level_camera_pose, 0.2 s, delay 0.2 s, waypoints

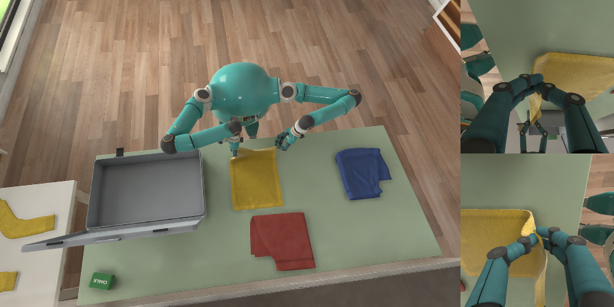R 24 1158 544, 1 100 -3, -12 3 99, 0, tips 0 -6 142, 12 6 144, -12 8 145. L 274 1159 575, -41 91 -9, 13 -4 -99, 0, tips 0 3 142, 12 1 142, -12 -9 146. Base. Camera 1269, 0 91 42, 100 0 0
R506790386501600497488503599000t500500500i500500500m500500500 L569790394459591491513496401000t500500500i500500500m500500500 B500500500

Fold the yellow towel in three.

R505789380501600496488504599001t500519488i500486493m500484492 L568790388460591491513495401000t500482489i500509495m500521490
